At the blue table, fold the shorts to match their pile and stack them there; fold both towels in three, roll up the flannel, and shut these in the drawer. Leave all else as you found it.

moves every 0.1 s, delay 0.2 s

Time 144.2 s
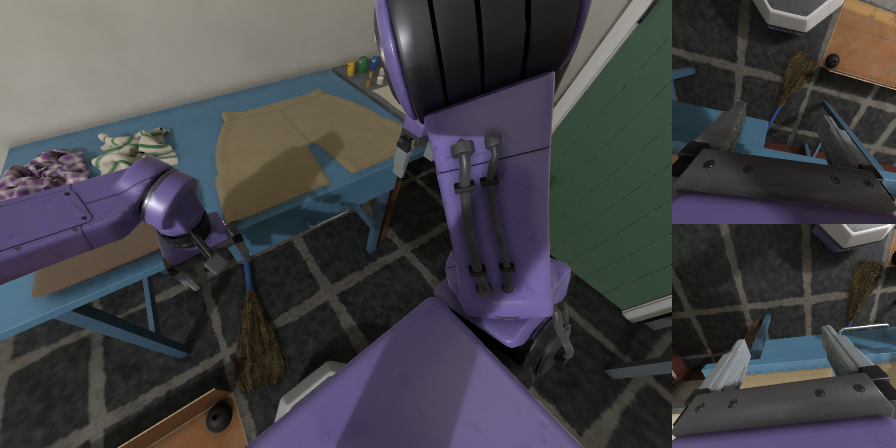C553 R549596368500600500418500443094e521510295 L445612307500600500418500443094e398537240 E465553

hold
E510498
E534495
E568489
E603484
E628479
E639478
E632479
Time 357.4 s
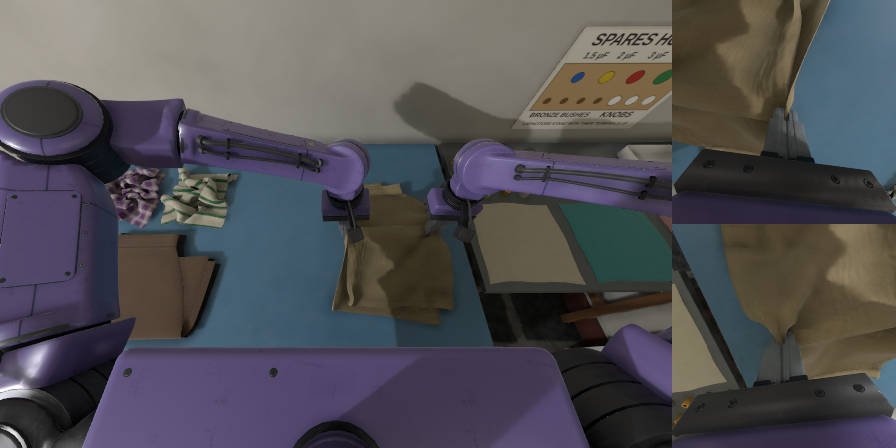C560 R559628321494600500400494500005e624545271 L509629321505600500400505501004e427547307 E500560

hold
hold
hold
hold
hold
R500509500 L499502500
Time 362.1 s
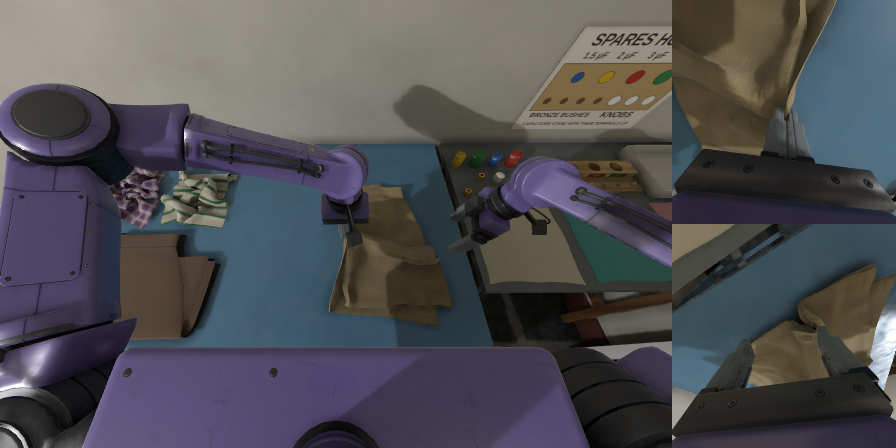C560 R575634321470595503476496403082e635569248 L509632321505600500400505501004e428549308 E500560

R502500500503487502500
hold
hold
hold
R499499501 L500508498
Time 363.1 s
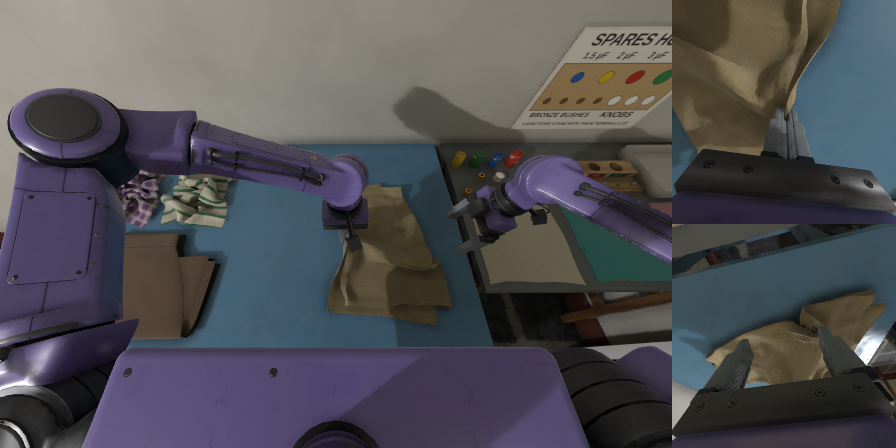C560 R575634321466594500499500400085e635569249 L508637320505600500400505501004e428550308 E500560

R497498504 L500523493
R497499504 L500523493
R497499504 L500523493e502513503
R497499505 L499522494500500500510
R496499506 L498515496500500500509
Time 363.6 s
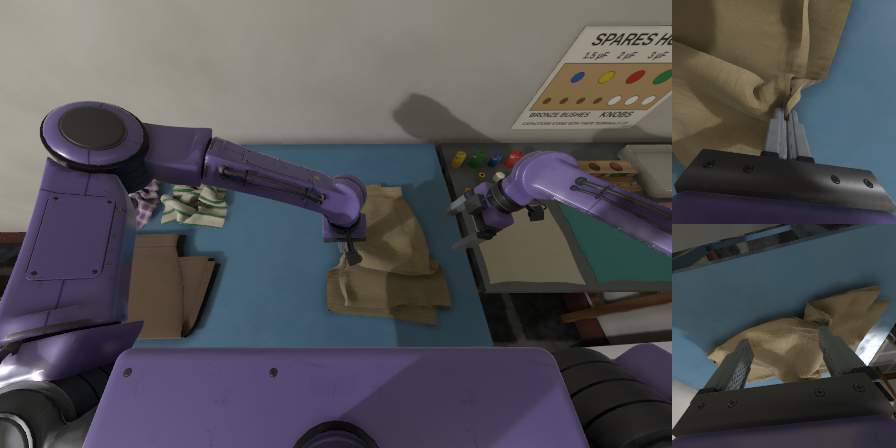C560 R574633323466594500499500400085e635566252 L508647317505600500400505501004e430555310 E500560

R496499508 L496506498500500500520
R495500509 L495500499
R495500509 L494498500500500500514
R495500510 L494498500
R494499510 L494496501
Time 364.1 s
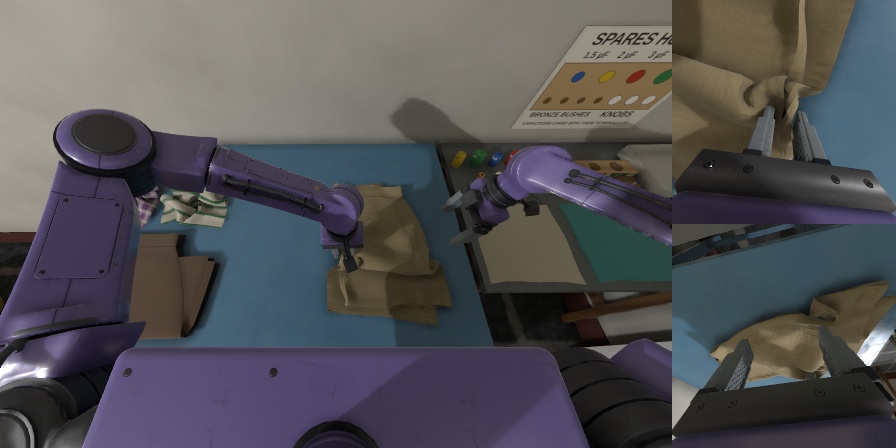C560 R573633326466594500499500400085e634563255 L507651316505600500400505501039e430558311 E500560

R492500513 L496488504
R489500516 L497479508
R486500518 L499473511e492488496
R485499520 L499471512e492489496
R485500520 L500471512e492489496
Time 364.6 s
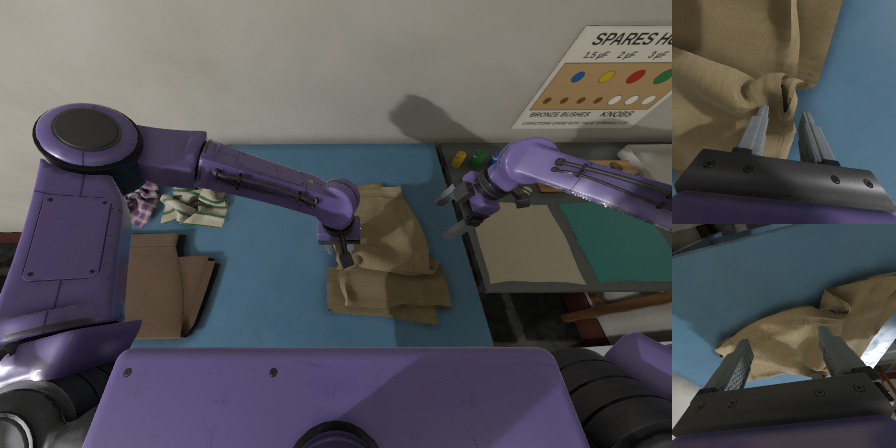C560 R569633332466594500499500400085e631558262 L505647317505600500400505501040e428555310 E500560

R486500519 L500472513500501500500e494489496
R487500518500500499500 L500481516500507500500
R489501516500500498497 L499490520501514500503
R490501515500500497500 L499498522501520499500
R490501515 L499500524502522499500
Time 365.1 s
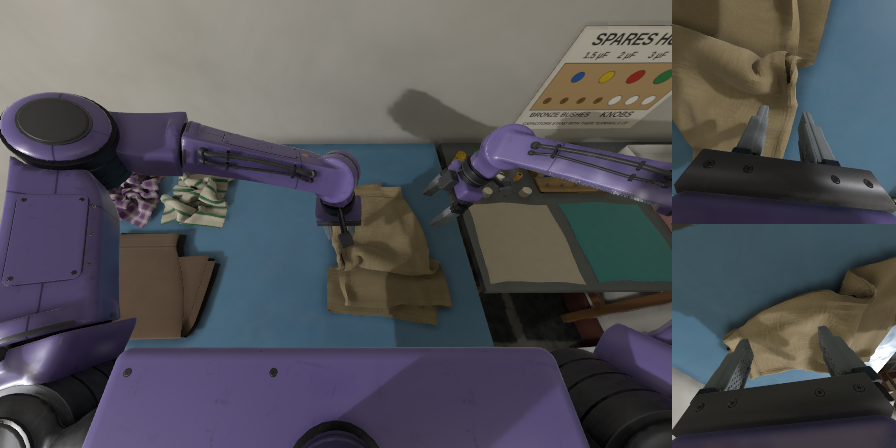C560 R563633340467594500499499400085e625553273 L505636323505600500400505505041e425551308 E500560

R491501515500500497500 L499500524502522499500e498515503
R491501514501500497500 L500500523502522500504e499515503
R491502514500500497500 L500500523502521500500
R490501514501500497497 L499500523502522499500
R490501515500500497500e487499515 L499500523502522499500
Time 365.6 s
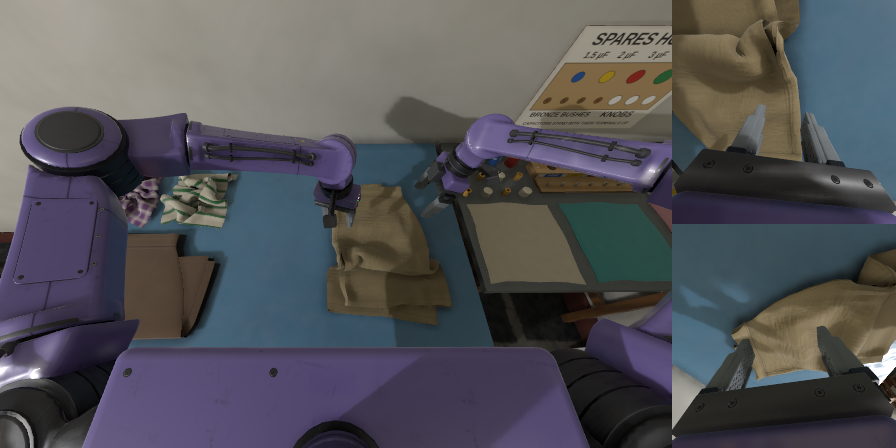C560 R559634346471596500499500400082e619550280 L505636333506600500407506536047e424556309 E500560

R490501515500500497500 L499500523502522499504
R490501514500500497500 L500500523502522499500
R490501515500500497497 L500500523502522499500e505513503
R491501514501500497500 L500500523502522499500e503514502
R490501515501500497500 L499500523503521500503e504514502
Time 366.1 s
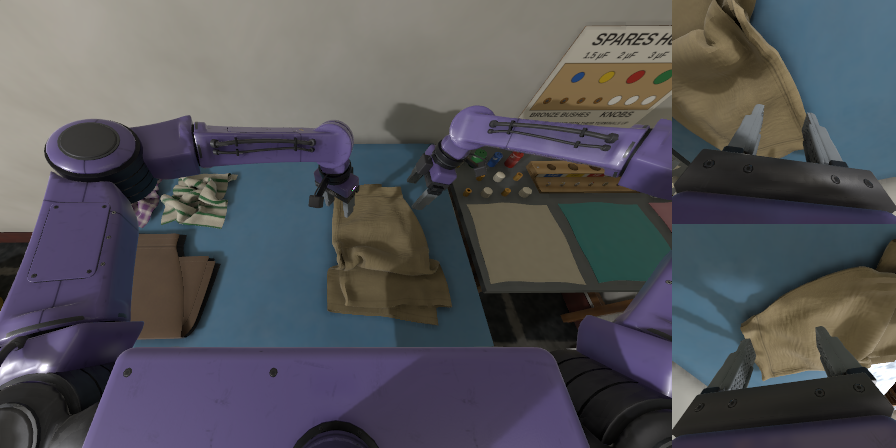C560 R555634352475597500499499400076e613550287 L505636343508600500423506564051e426561310 E500560

R490502514500500497500 L499500523503521500500
R490502515500500497500 L499500523502521500500
R491501514500500497500 L500500523502522499500
R491501515501500497496 L499501523502522499504
R491501514 L499500523502522499500
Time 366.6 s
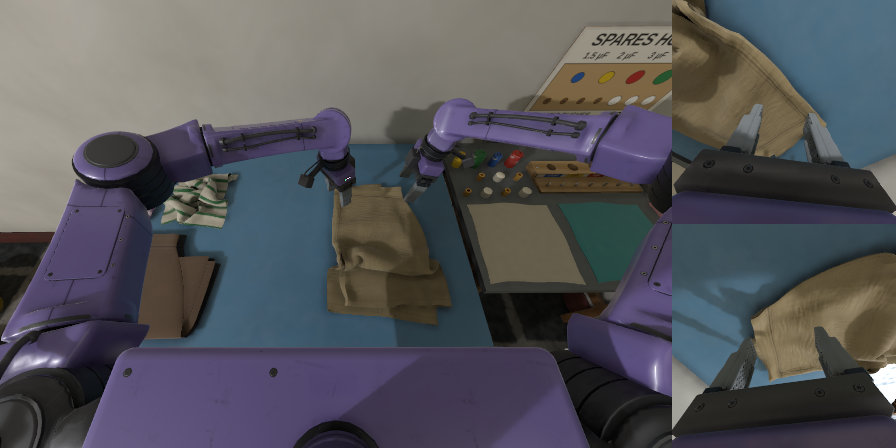C560 R552635358479598499499499400076e606549294 L505636352508600501445504583054e428567311 E500560

R490501514500500497500 L499500523502522499500
R490501515500500497500 L499500523502522499500
R490501515500500497500 L500500523502522499504e513512501
R490502515500500497500 L500500523502522499500e515513501
R491501513500500497497 L499500521502520500500
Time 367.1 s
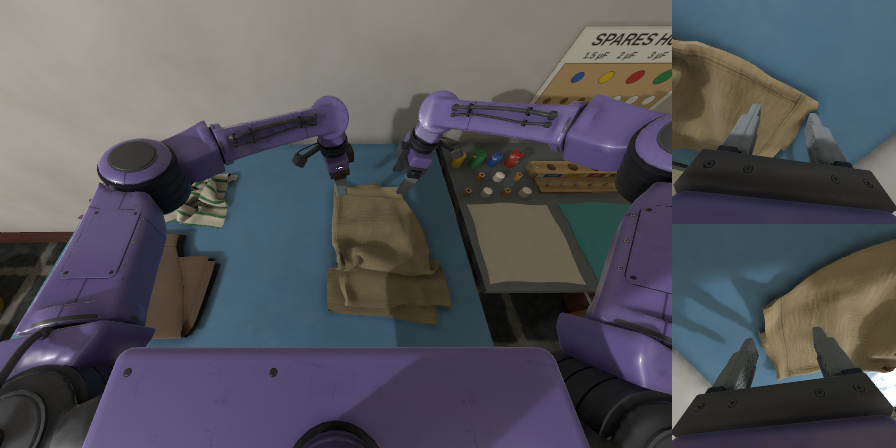C560 R547636365483599500499500400072e599550299 L505636363510600500478503598062e432570312 E500560

R493500509 L500500515502514500500
hold
R499500501
hold
hold
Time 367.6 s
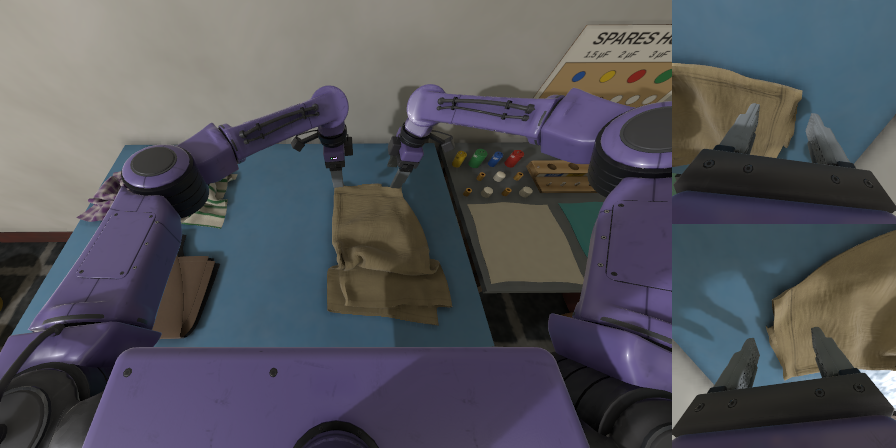C560 R544636369487599499499499400069e592551302 L505636369510599499500501600062e438573312 E500560

L499500500500500500500
hold
hold
hold
R509499496 L509506492500500502506
R518499493 L518514484500500504512
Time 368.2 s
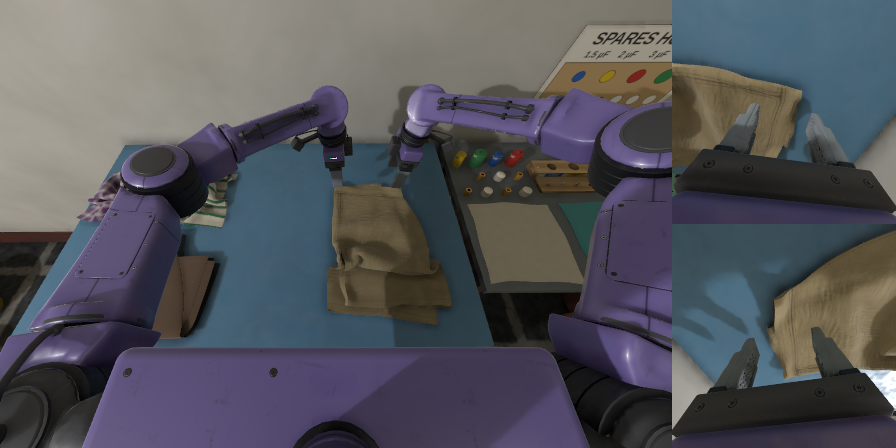C560 R544635369486599500499499400069e592551302 L504636369510599500500500600062e438573312 E500560

R526500490 L526520477500501505500
R528500490 L528521475501501506506
R528500490 L527521475501501506500
R525499491 L524520477500500505500e521510498
R519500493 L516520483500500503500e517511499
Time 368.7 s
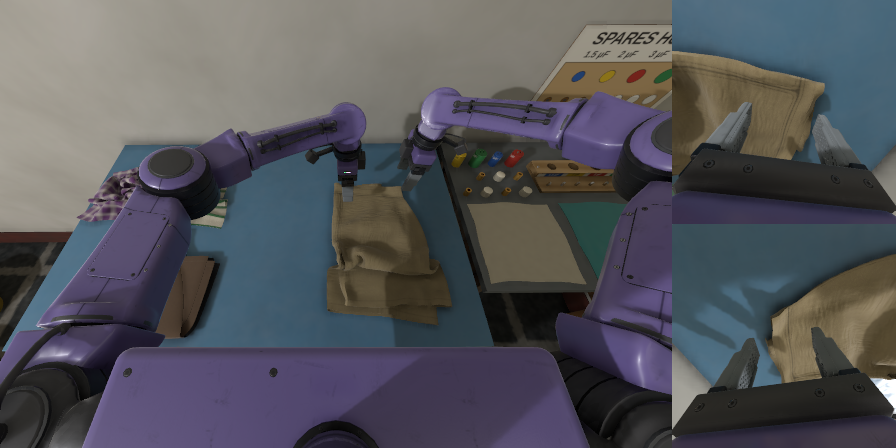C560 R552635366486599500499500400069e598550299 L512642362504600500501500600080e442574312 E500560

R512499496e511502494 L509518491e510511499
R507500499 L502518497e504509499
R505500500 L500518500500500500500
R505500500 L499518500
R504500500 L500516500
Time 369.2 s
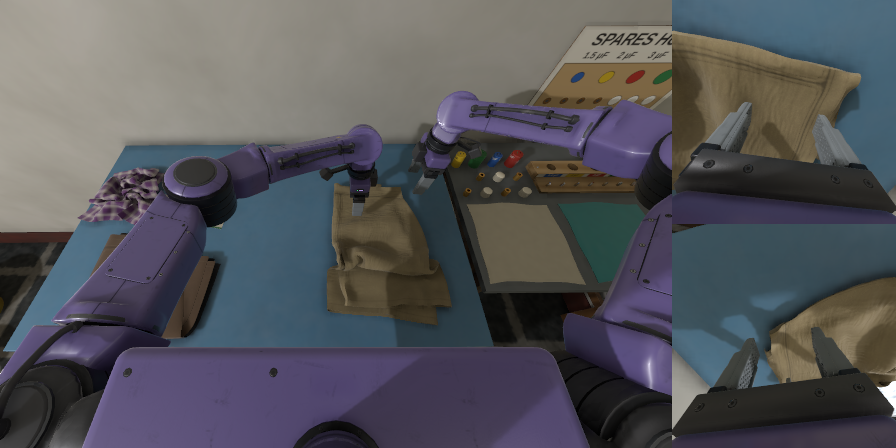C560 R559636364486599500499500400069e604550296 L518651357500600500501500600080e449578311 E500560

L500511500
hold
hold
hold
hold
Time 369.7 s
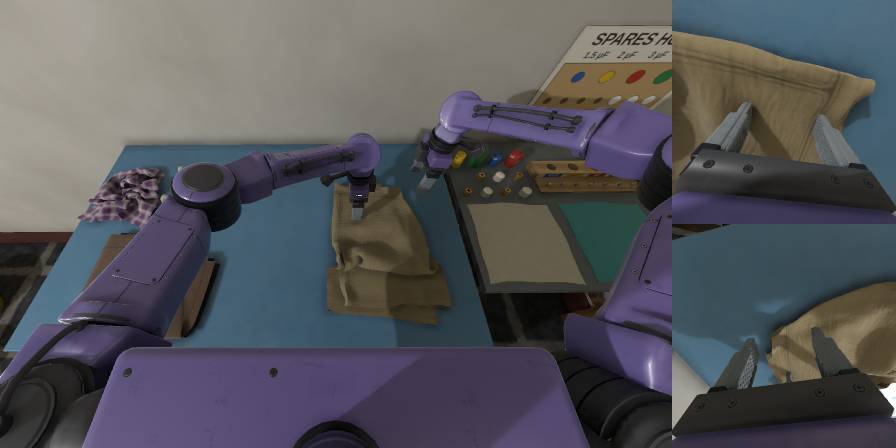C560 R560636364486599500499500400069e605550295 L518656357500600500501500600080e450581311 E500560

L500500500
L500501500
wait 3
L499500500
L496501500
L492501500
L489501500
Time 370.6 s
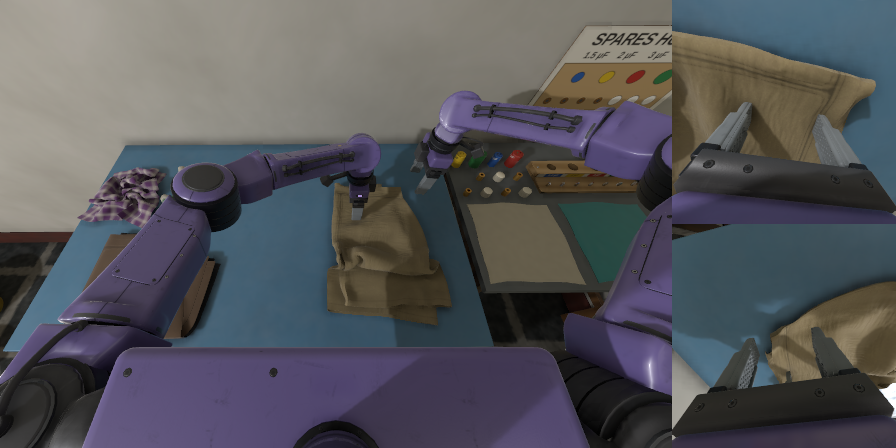C560 R560636364486599500499500400069e604550295 L518656357500600500501500600080e450581311 E500560

L487500500
L487501500
L487501500
L488501500
L488501500
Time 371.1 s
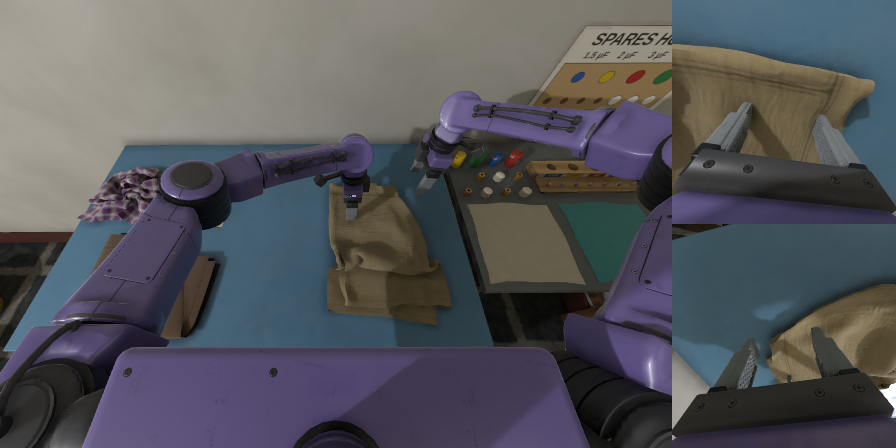C560 R560636364486599500499500400069e605550295 L513656357500600500501500600080e446581311 E500560

L487501500
L487501500
L487501500
L488501500
L488501500
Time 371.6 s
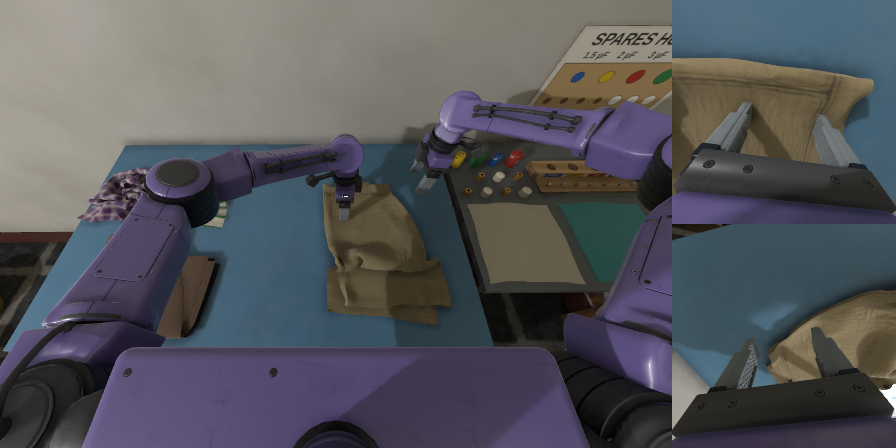C560 R560636364486599500499500400069e604550295 L508656357500600500501500600080e441580312 E500560

L488501500
L487501500
L488501500
L491501500
hold
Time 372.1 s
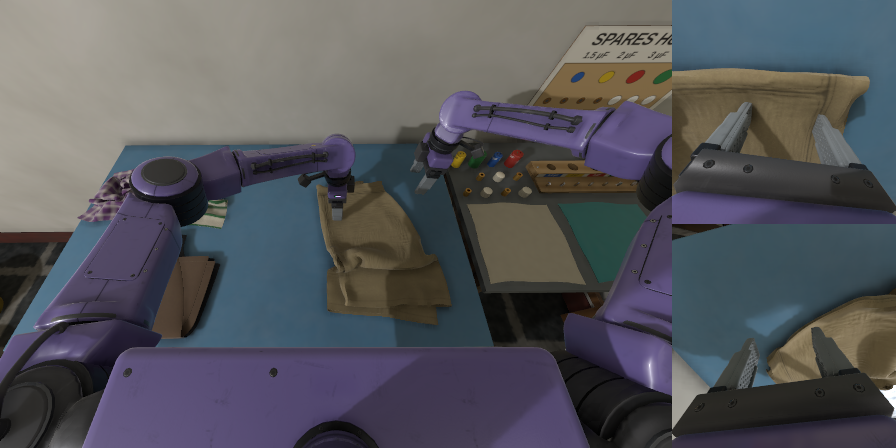C560 R560636364486599500499500400069e604550295 L503656357500600500501500600080e436579312 E500560

hold
hold
hold
R491502505 L499491499
R481504510 L499480499
R472507514 L499471500
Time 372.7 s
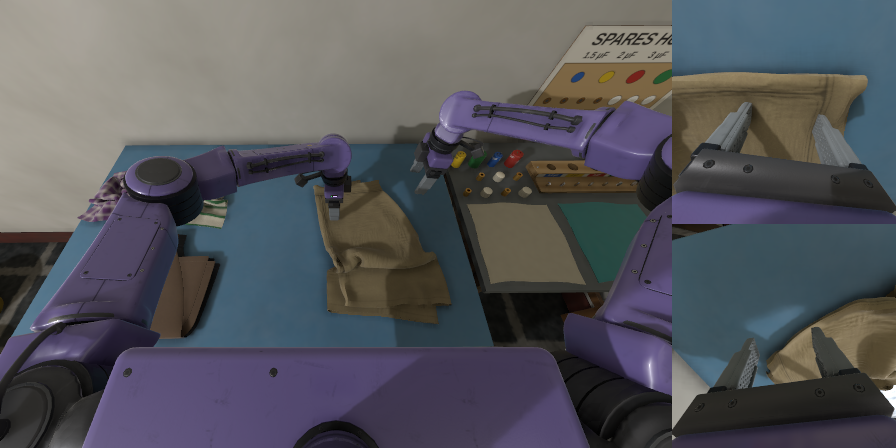C560 R560636364486599500499500400069e604550295 L502656357500600500501500600080e434578312 E500560

R470507514 L497470501500499500496e493487500
R474506512501498500500 L486475503500498499500
R479505509501496500496 L474481506500496497496
R482505507501494500500 L464485509500494496500
R482505506500494499500 L460487510500494495497
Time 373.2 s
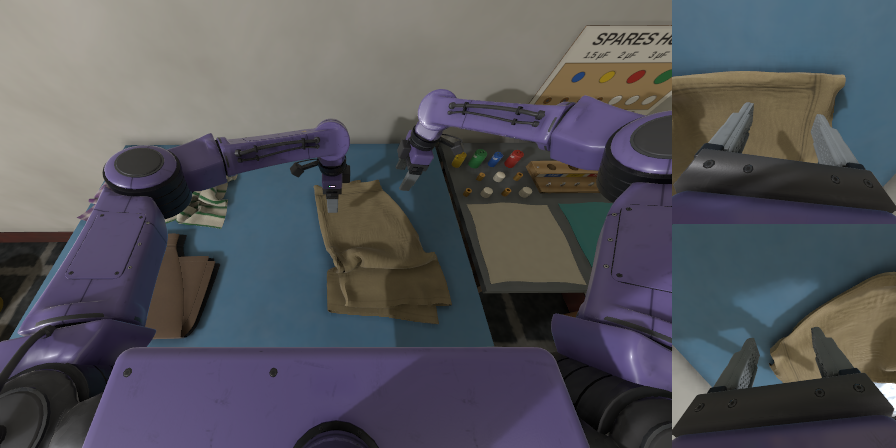C560 R550638369487599500500500400069e596552301 L499646357501600500500500600073e432573312 E500560

R482505506500494499500 L459488510500493495500e463496490
R482504506501494499495 L459488510500494495496e464498489
R483505506501494499500 L460487510500493495500e465499487
R483504506501493499500 L460487510501494496497e469498487
R483505506500493499500 L460488509501493496500
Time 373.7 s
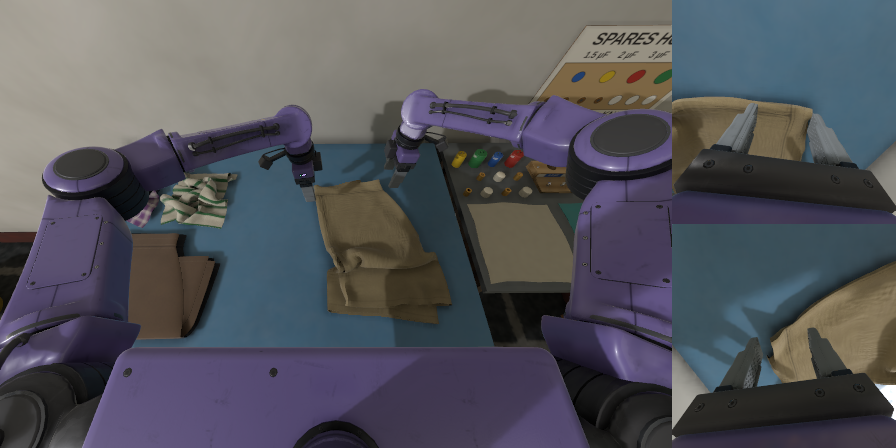C560 R543640372488599499509500400060e589555305 L482640362508600501490500600066e416571308 E500560

R482505506500493499496 L460488510500494496497
R482505506500494499500 L460487510500494495500
R484504505501495500500 L462488510500494495500
R489503503501496500500 L473492506
L486496503
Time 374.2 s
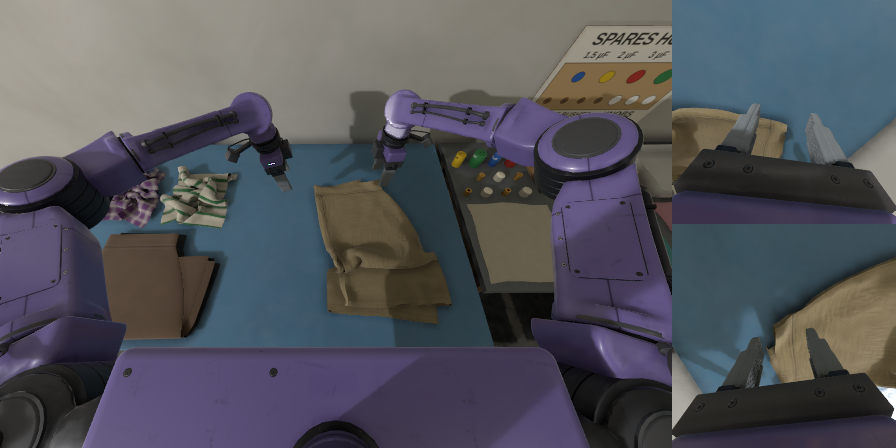C560 R535642375490599498519500402056e582558308 L465635366515599503481500598060e404569302 E500560

hold
hold
hold
hold
hold
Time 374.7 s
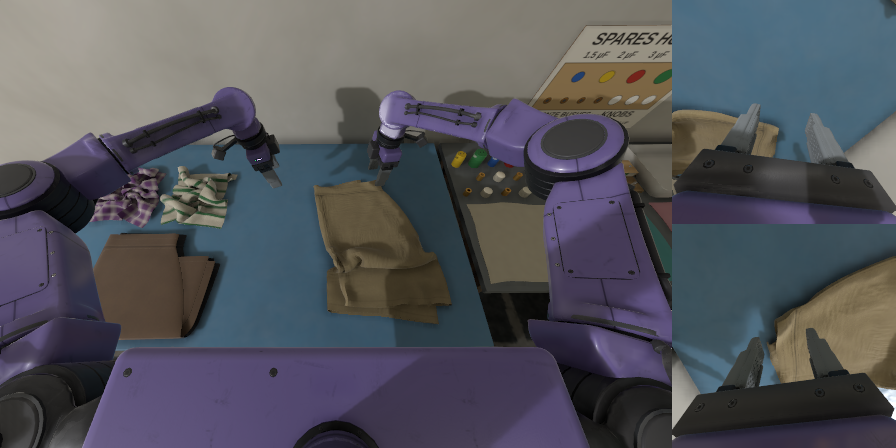C560 R533643375490599498522501402056e579559309 L460633367517599503478500598060e399569300 E500560

R499505499499500500500
R499510499498500500500
R499514498498500499500
R499514498498500499500
R499514497498500499500
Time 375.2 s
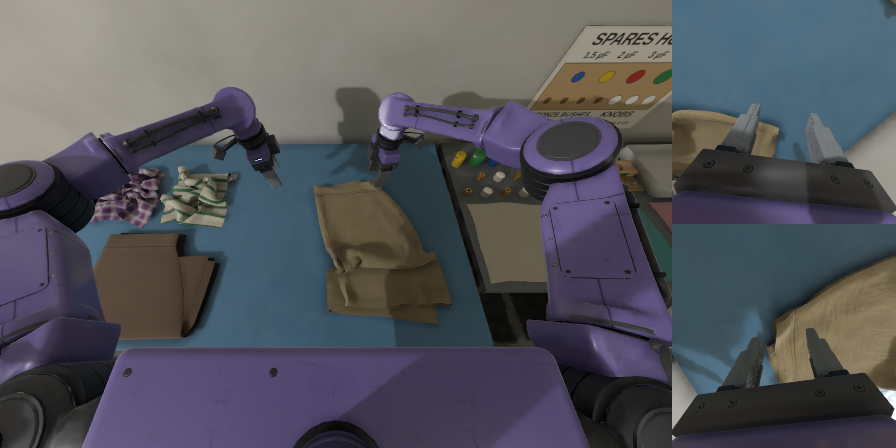C560 R533645375489599497522499402056e579560309 L460633368517599504478500598060e400569300 E500560

R499515497
R500515498
R500516499499500500500
R500516500
R500515500
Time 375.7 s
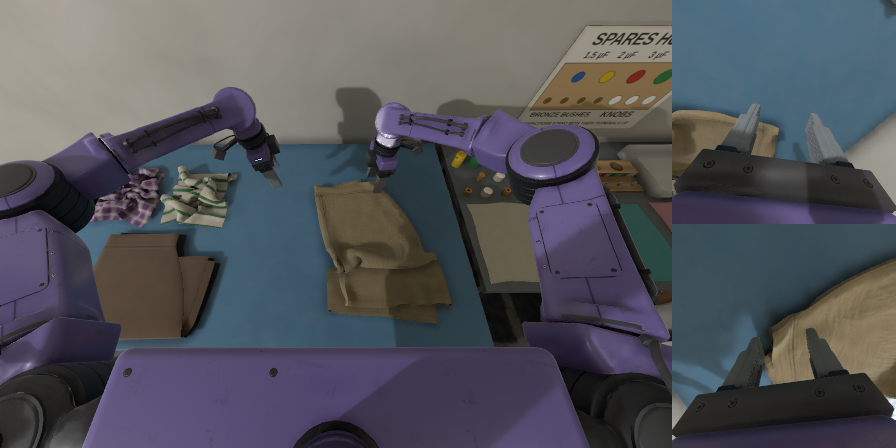C560 R532651374491599495522497402056e577564310 L460633368517599504478500598060e400569300 E500560

R500510500
hold
hold
hold
R500500500
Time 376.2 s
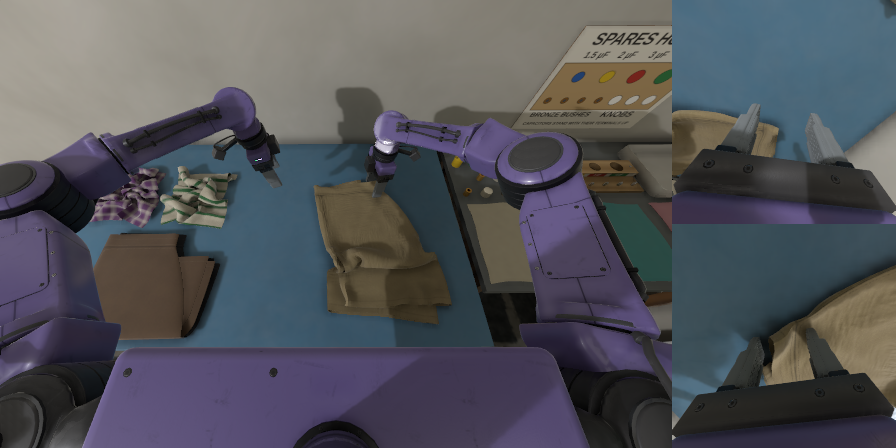C560 R532656374490599494522496402056e575567311 L460633368517599504478500598060e400569300 E500560

R500502500
R500503500
R499503499
R499503499
R499503499
R500503500500500500493
R500502500
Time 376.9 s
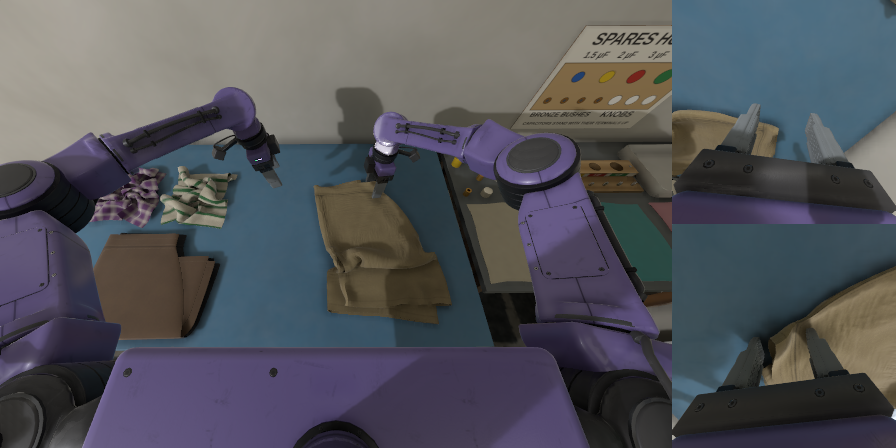C560 R532657374490599494522496402056e575568311 L460633367517599503478500598060e400569300 E500560

hold
hold
R500502500
R500503500
hold
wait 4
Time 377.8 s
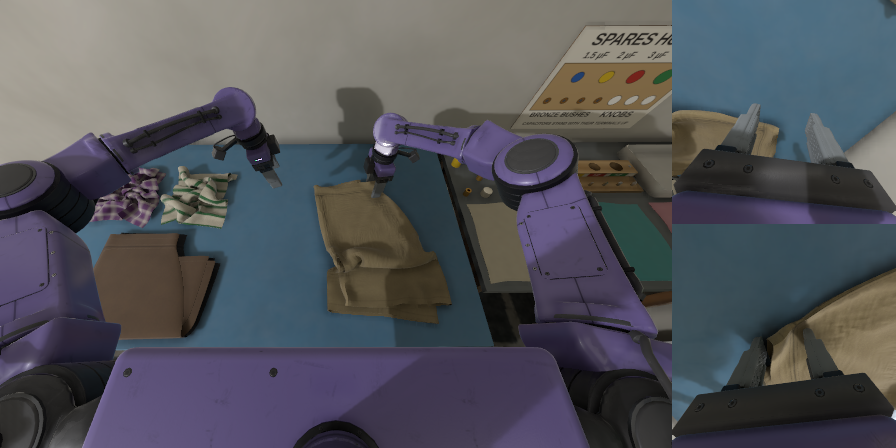C560 R532657374491599494522496402050e575568311 L460633368517599504478500598060e400569300 E500560

hold
R500502500
hold
R500503500
hold
hold
hold
hold
hold
hold
R500502500
hold
R500503500
hold
hold
hold
hold
hold
hold
hold
hold
hold
hold
R500502500
hold
R500503500
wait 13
R500502500500500500490
R500503499500500500490
R500503499500500500490
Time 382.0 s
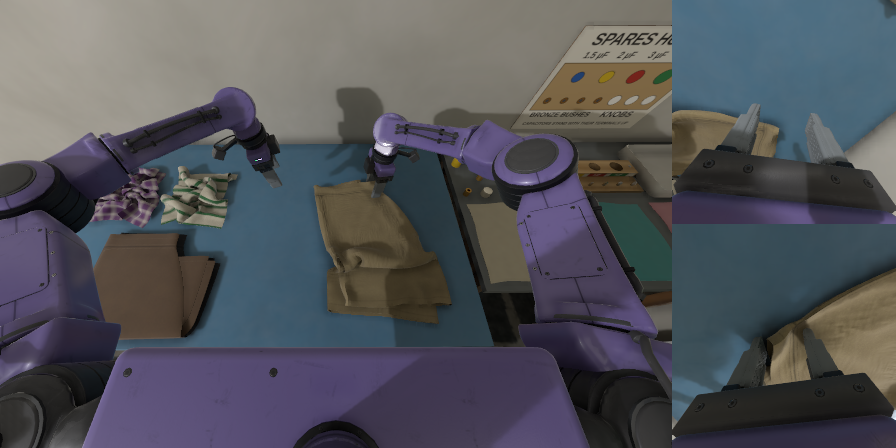C560 R532657374491599494522496402049e575568311 L460633368517599504478500598060e400569300 E500560

hold
R500503500500500500493
hold
R500503500500500500490
R500503500
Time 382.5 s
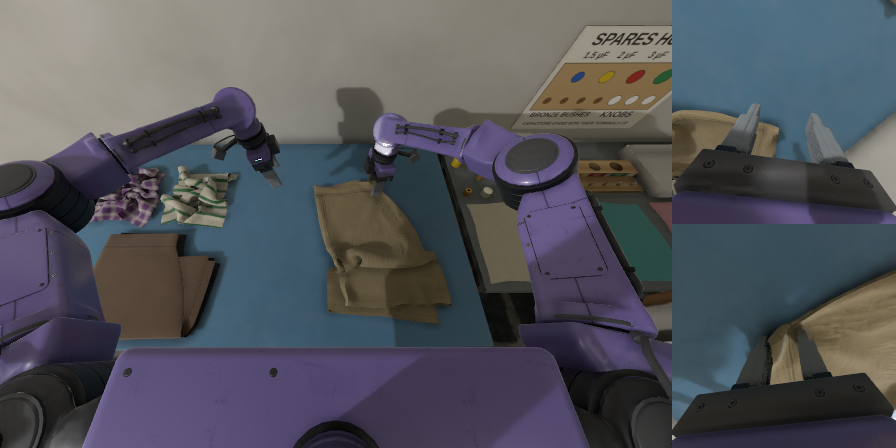C560 R532657374491599494522496402033e575568311 L460633368517599504478500598060e400569300 E500560

L500500501
hold
R501503500501500500492
R501503499
hold
hold
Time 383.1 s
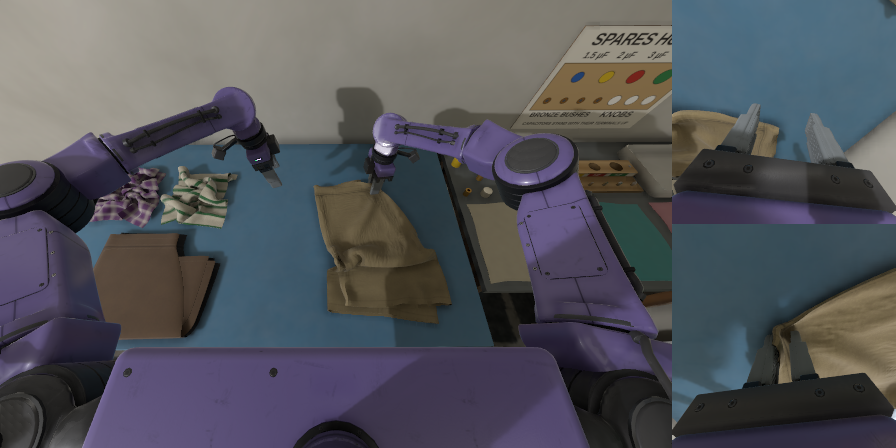C560 R532657374491599494522496402019e575568311 L460633368517599504478500598060e400569300 E500560

R501503500500500500493
hold
hold
hold
R501504500500500500494
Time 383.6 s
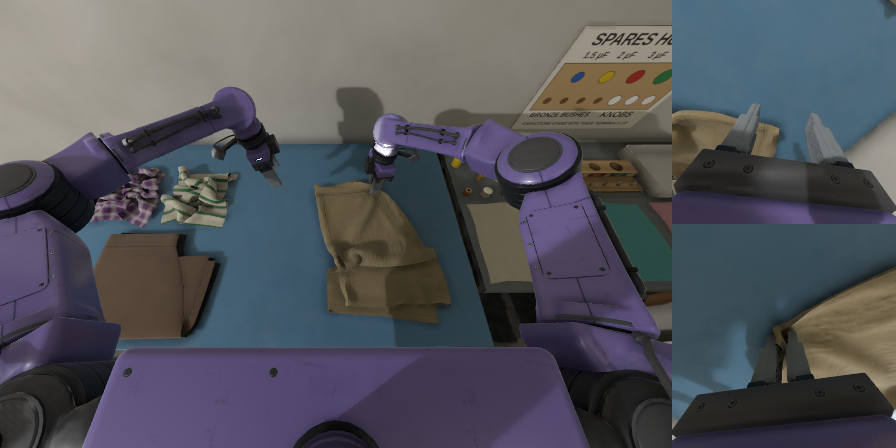C560 R533657374491599495521497402013e575567311 L460633368517599504478500598060e400569300 E500560

R501503499500500500494
hold
hold
hold
hold
hold
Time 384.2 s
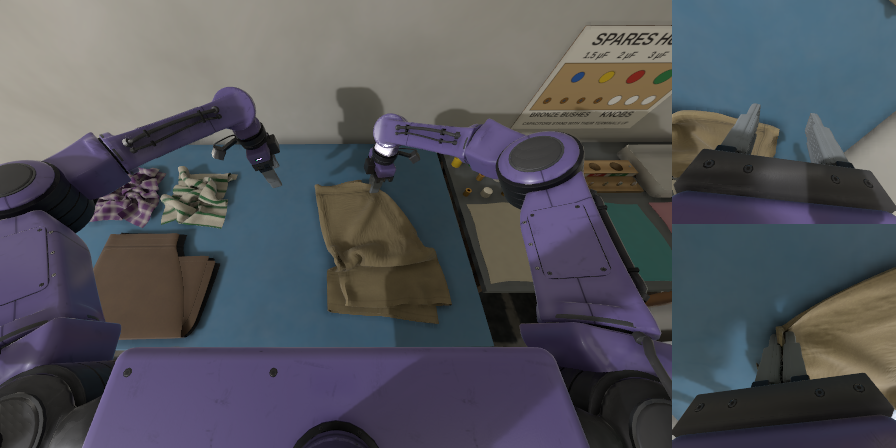C560 R533657374491599495521497402007e575567311 L460633368517599504478500598060e400569300 E500560

R501503499
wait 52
R497492497 L494498499
R492481496 L488497497e491503494
R488471496 L482495496
R486467495 L480495495
R486467496 L480495495
R487469496 L481495495
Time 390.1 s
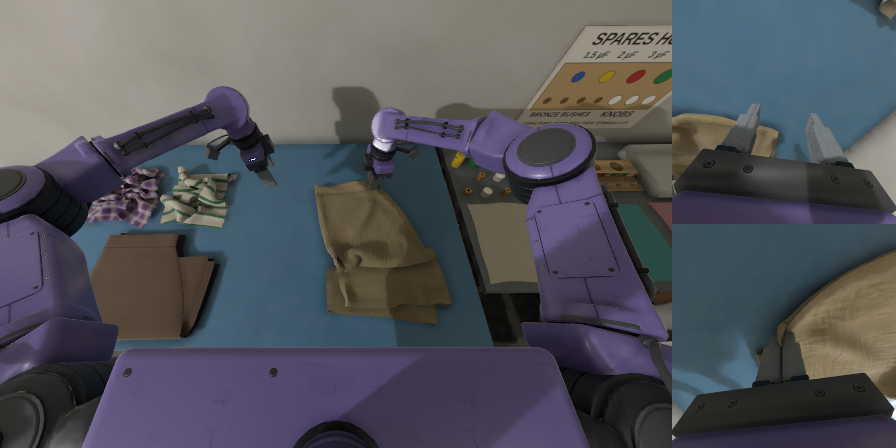C560 R530651372491599495521497402007e575563310 L456632367517599504478500598060e397569298 E500560

R483473497500500502500 L483495495
R478478497501499504500 L484494494
R474480497502499505500 L485494494
R472481498503499505500 L485494493
R472482498503500504500 L486495494
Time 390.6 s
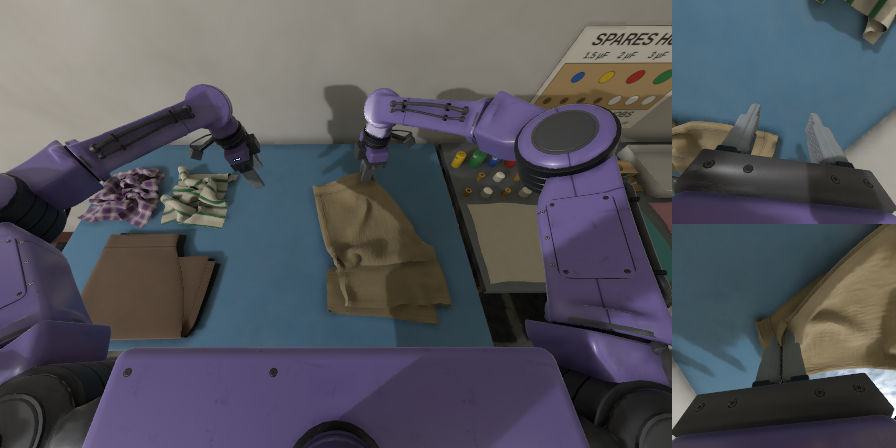C560 R523639371489599495522498402007e574556309 L449630364517599504478500598060e392568294 E500560

R472483498503500505500e495494499 L486494494
R473482498503500505500e496494499 L486494494
R473482498503500505500e495494499 L485494494
R473482497503500505500e494493499 L486494494
R472483497503500505500e492493499 L486495494
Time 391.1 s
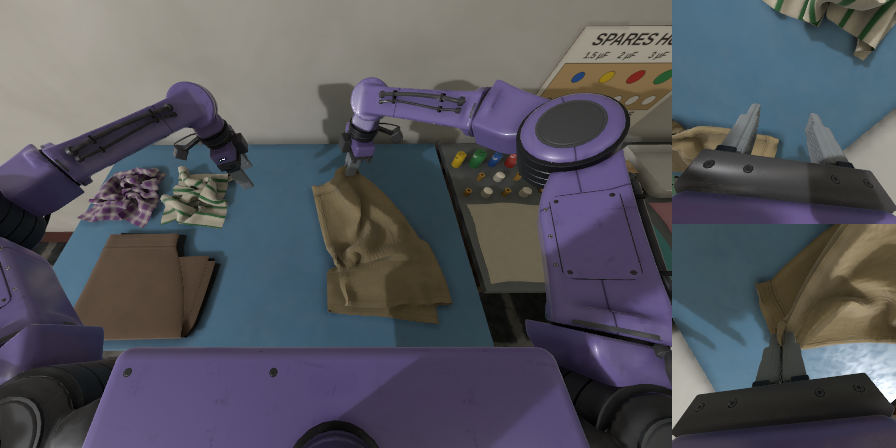C560 R511632370482598500522504403007e572552309 L442627362517599504478500598060e388567290 E500560

R471485497502499505500e490496500 L490496496
R469489498501500505500e488501501
R468493498499500506500
R467495498499500506500
R468494498499499506500
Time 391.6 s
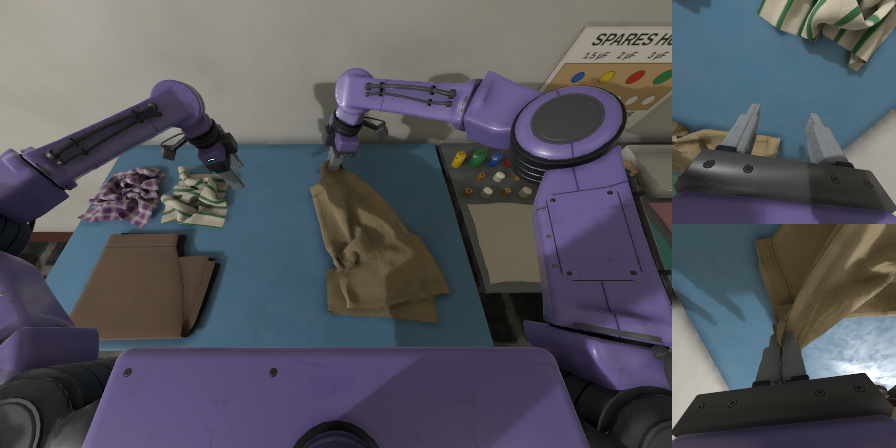C560 R498625369475597503522508403007e568550309 L438626360517599504478500598060e385567287 E500560

R467494497499499506500
R468493497499499506500
R470494498499500506500
R478495499
hold
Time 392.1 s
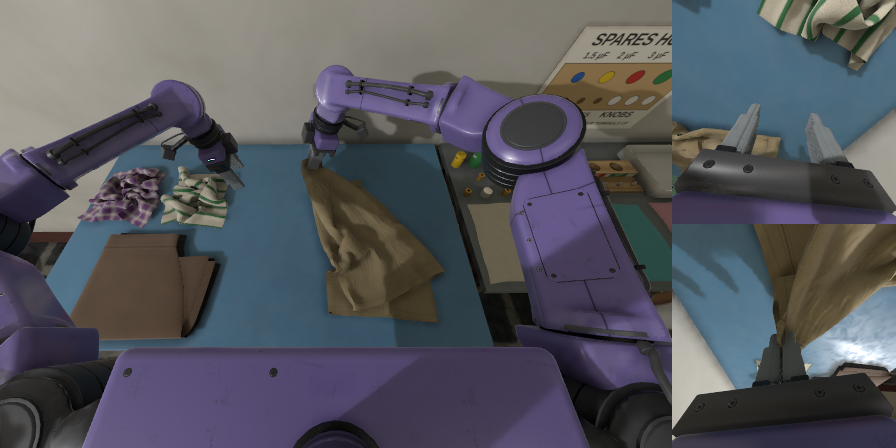C560 R485623368467594500523508403007e561553309 L438626360517599504478500598060e385567287 E500560

R497499500500500501500
hold
hold
hold
hold
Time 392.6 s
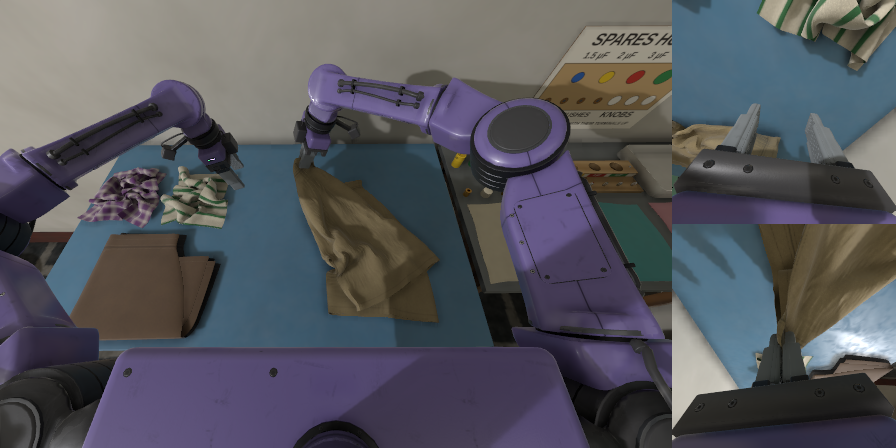C560 R480622368464593500522508403007e558554309 L438626360517599503478500598060e385567287 E500560

hold
R501500500
R507504502500500498500 L502501501
R513509503500500497500 L504502502
R518513504499501495500 L505503502
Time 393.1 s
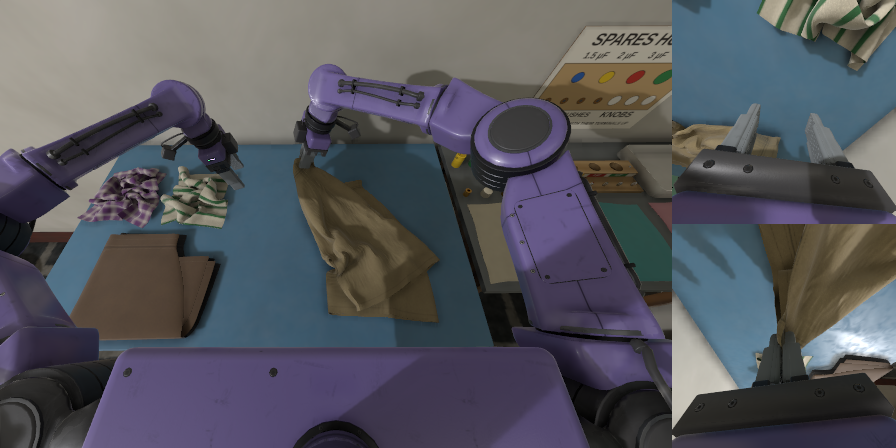C560 R481622368464593500522508403007e558554309 L438626360517599503478500598060e385567287 E500560

R520515505499501495500 L506503503
R521514505499501495500 L506502503
R521514505500500495500 L506502503
R521514504500500495500 L506502502
R520515504500500494500 L506503502
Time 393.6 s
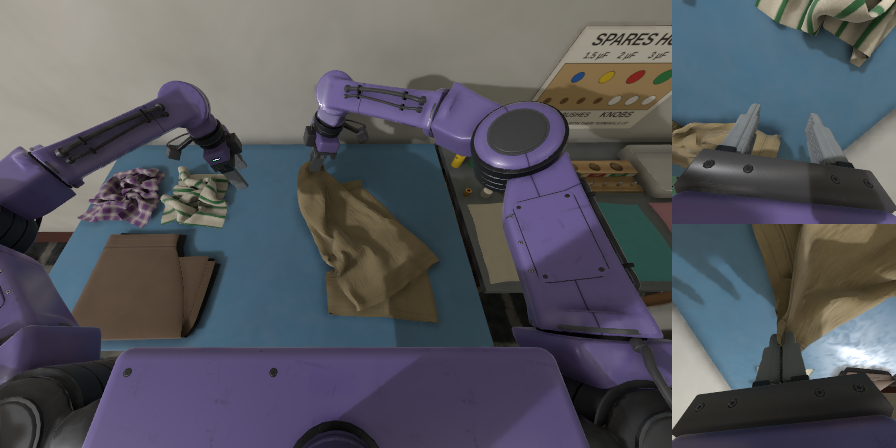C560 R488628370471596499522506403007e559556310 L440627361517599503478500598060e386567288 E500560

R520515504499500494500 L506503503
R520515505499501495500 L506503503
R519514504499500496500 L508503503
R520514504500500496500 L511503503e505504505
R520514504500500496500 L514503503
